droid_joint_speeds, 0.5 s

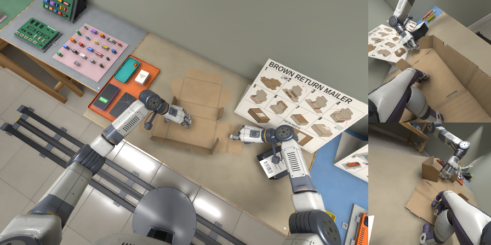R joints 45 44 -57 60 110 -71 -94, 544 -276 801, 0 14 -99, 0 99 14, 30, tips 17 16 107, 16 78 108, 6 44 74, -10 40 66, -22 39 59. L joints 37 15 -39 72 66 -76 -63, 552 44 816, 1 -2 -100, 0 100 -2, 96, tips 16 8 123, 21 -104 125, 4 -106 125, -13 -106 122, -28 -104 102. Torso joints 750. Base. Camera 303 -37 1645, 30 5 -95, 24 -97 2

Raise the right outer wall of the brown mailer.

[0.00, -0.02, -0.01, 0.02, -0.02, 0.03, 0.03, 0.69, 0.000, 0.000, 0.000, 0.000, 0.000, 0.000, 0.000, 0.000, 0.000, 0.000, 0.000, 0.000, 0.000, 0.000, 0.000, 0.00, 0.00, 0.00, -0.01, 0.00, 0.00, 0.00, 0.00, 0.000, 0.000, 0.000, 0.000, 0.000, 0.000, 0.000, 0.000, 0.000, 0.000, 0.000, 0.000, 0.000, 0.000, 0.000, 0.000, 0.000, 0.000, 0.000]
